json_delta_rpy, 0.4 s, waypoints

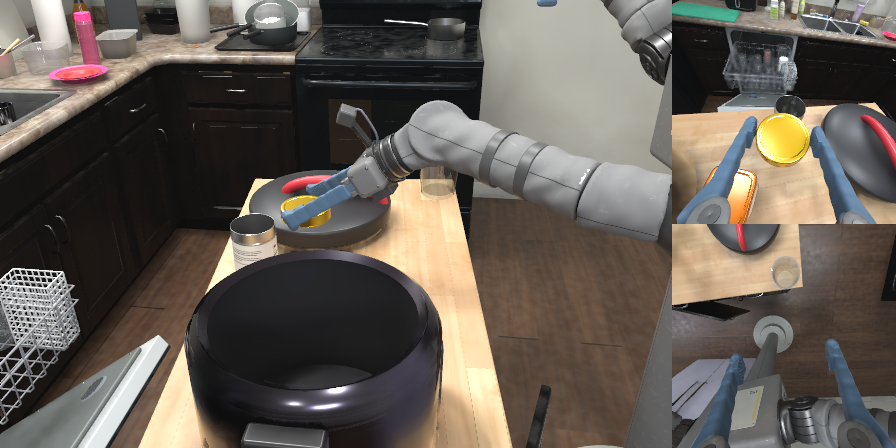R 340 -240 1340, 0 0 -100, -10 -100 0, 124. L 806 98 1086, 76 -33 -56, -40 -92 0, 83. Camera 803 997 1543, -4 -88 -48, -100 7 -3

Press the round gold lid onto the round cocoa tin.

{"right": {"position": {"x": -0.2, "y": 0.2, "z": -0.2}}, "left": {"position": {"x": 72.1, "y": -48.3, "z": -12.2}, "rotation": {"roll": -2.3, "pitch": -9.7, "yaw": 0.4}, "grip": 0.59}}
